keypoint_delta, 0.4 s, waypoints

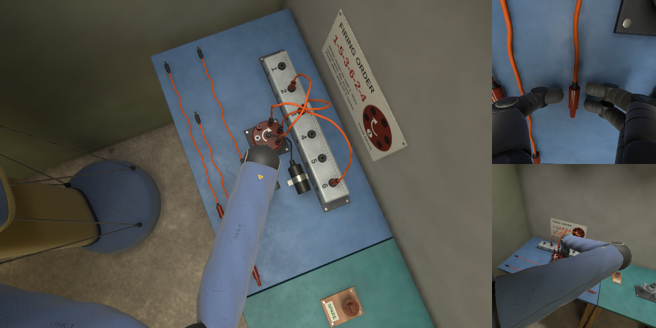R 32 1112 98, 5 99 -13, 93 1 37, 32, tips 0 -28 159, 15 27 160, -15 27 160. Base. Camera 1121, 0 98 18, 100 0 0

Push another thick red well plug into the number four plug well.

R500505500496501498504501502t500500500i500500500m500501500 B500500500
